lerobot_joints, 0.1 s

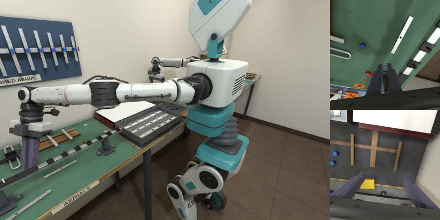R joints 92 20 -90 61 -93 96 -49, 586 -176 888, 0 -11 -99, 100 -1 0, 110. L joints 104 67 -120 49 -96 84 -79, 409 730 867, -18 33 -93, -87 -49 -1, 14. Torso joints 300. Base. Camera -232 754 1306, 56 -71 -42, -78 -63 3
{"right_j1.pos": 92.0, "right_j2.pos": 20.4, "right_j3.pos": -89.6, "right_j4.pos": 61.2, "right_j5.pos": -93.3, "right_j6.pos": 96.0, "right_j7.pos": -48.7, "right_grip.pos": 86, "left_j1.pos": 104.2, "left_j2.pos": 67.3, "left_j3.pos": -119.9, "left_j4.pos": 48.8, "left_j5.pos": -96.5, "left_j6.pos": 84.5, "left_j7.pos": -79.2, "left_grip.pos": 11, "t1.pos": 299.7, "forward.pos": 0.0, "left.pos": 0.0, "turn_left.pos": 0.0}

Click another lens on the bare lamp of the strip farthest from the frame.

{"right_j1.pos": 92.0, "right_j2.pos": 20.4, "right_j3.pos": -89.6, "right_j4.pos": 61.3, "right_j5.pos": -93.4, "right_j6.pos": 96.0, "right_j7.pos": -48.7, "right_grip.pos": 86, "left_j1.pos": 111.8, "left_j2.pos": 69.9, "left_j3.pos": -119.0, "left_j4.pos": 59.2, "left_j5.pos": -100.3, "left_j6.pos": 92.8, "left_j7.pos": -73.5, "left_grip.pos": 0, "t1.pos": 299.7, "forward.pos": 0.0, "left.pos": 0.0, "turn_left.pos": 0.0}
